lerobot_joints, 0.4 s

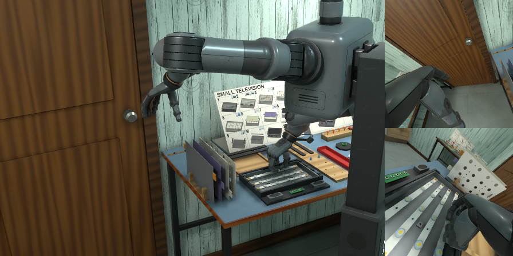R joints -21 32 -12 97 66 -50 -71, 339 -277 20, 3 3 -100, 51 86 4, 2, tips 17 32 107, 25 55 110, 6 45 63, -14 43 56. L joints 83 86 -86 118 -116 54 -118, 529 199 402, 0 1 -100, -100 0 0, 96, tips 17 13 122, 29 -106 123, 6 -107 125, -18 -107 121. Torso joints 865. Base. Camera -432 1310 968, 56 -73 -39, -81 -59 -5
{"right_j1.pos": -20.6, "right_j2.pos": 31.5, "right_j3.pos": -12.4, "right_j4.pos": 96.9, "right_j5.pos": 66.1, "right_j6.pos": -49.7, "right_j7.pos": -71.1, "right_grip.pos": 2, "right_thumb_x.pos": 17.1, "right_thumb_y.pos": 32.0, "right_thumb_z.pos": 107.4, "right_index_x.pos": 24.7, "right_index_y.pos": 55.4, "right_index_z.pos": 109.5, "right_middle_x.pos": 5.6, "right_middle_y.pos": 44.9, "right_middle_z.pos": 63.3, "right_ring_x.pos": -13.5, "right_ring_y.pos": 42.5, "right_ring_z.pos": 56.2, "left_j1.pos": 83.2, "left_j2.pos": 85.6, "left_j3.pos": -86.5, "left_j4.pos": 117.8, "left_j5.pos": -115.7, "left_j6.pos": 54.3, "left_j7.pos": -117.6, "left_grip.pos": 100, "left_thumb_x.pos": 16.9, "left_thumb_y.pos": 12.7, "left_thumb_z.pos": 122.0, "left_index_x.pos": 29.1, "left_index_y.pos": -106.0, "left_index_z.pos": 123.5, "left_middle_x.pos": 5.6, "left_middle_y.pos": -106.9, "left_middle_z.pos": 124.6, "left_ring_x.pos": -18.0, "left_ring_y.pos": -107.0, "left_ring_z.pos": 121.0, "t1.pos": 865.4, "forward.pos": 0.0, "left.pos": 0.0, "turn_left.pos": 0.0}

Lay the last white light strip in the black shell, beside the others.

{"right_j1.pos": -19.9, "right_j2.pos": 31.4, "right_j3.pos": -12.3, "right_j4.pos": 94.7, "right_j5.pos": 67.5, "right_j6.pos": -49.6, "right_j7.pos": -72.4, "right_grip.pos": 0, "right_thumb_x.pos": 18.2, "right_thumb_y.pos": 37.8, "right_thumb_z.pos": 105.2, "right_index_x.pos": 24.7, "right_index_y.pos": 49.9, "right_index_z.pos": 106.2, "right_middle_x.pos": 5.6, "right_middle_y.pos": 45.0, "right_middle_z.pos": 63.3, "right_ring_x.pos": -13.4, "right_ring_y.pos": 42.6, "right_ring_z.pos": 56.1, "left_j1.pos": 83.2, "left_j2.pos": 85.6, "left_j3.pos": -86.4, "left_j4.pos": 117.8, "left_j5.pos": -115.7, "left_j6.pos": 54.3, "left_j7.pos": -117.6, "left_grip.pos": 100, "left_thumb_x.pos": 16.8, "left_thumb_y.pos": 12.6, "left_thumb_z.pos": 122.0, "left_index_x.pos": 29.1, "left_index_y.pos": -106.0, "left_index_z.pos": 123.5, "left_middle_x.pos": 5.6, "left_middle_y.pos": -106.9, "left_middle_z.pos": 124.6, "left_ring_x.pos": -18.0, "left_ring_y.pos": -107.0, "left_ring_z.pos": 121.0, "t1.pos": 865.4, "forward.pos": 0.0, "left.pos": 0.0, "turn_left.pos": 0.0}
